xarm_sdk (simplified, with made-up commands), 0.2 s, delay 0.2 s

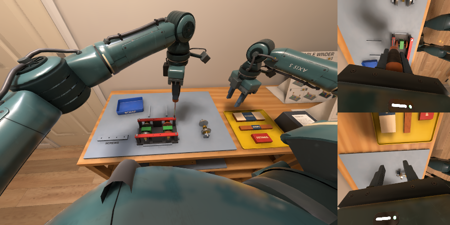R 389 -430 159, 0 0 -100, -100 8 0, 50. L 433 -161 229, 0 1 -100, -90 44 0, 29. Base. Head -18 47. Camera 105 -25 499, 65 -21 -73, -31 -95 0
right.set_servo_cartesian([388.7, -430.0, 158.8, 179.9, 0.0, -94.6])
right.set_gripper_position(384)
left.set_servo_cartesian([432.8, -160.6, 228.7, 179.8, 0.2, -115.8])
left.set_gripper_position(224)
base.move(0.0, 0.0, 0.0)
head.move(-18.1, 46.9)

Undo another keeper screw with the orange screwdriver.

right.set_servo_cartesian([388.4, -430.1, 158.8, 179.9, 0.0, -94.6])
left.set_servo_cartesian([433.5, -160.1, 229.0, 179.8, 0.1, -168.6])
left.set_gripper_position(0)
base.move(-0.2, 0.0, 0.0)
head.move(-18.0, 46.9)
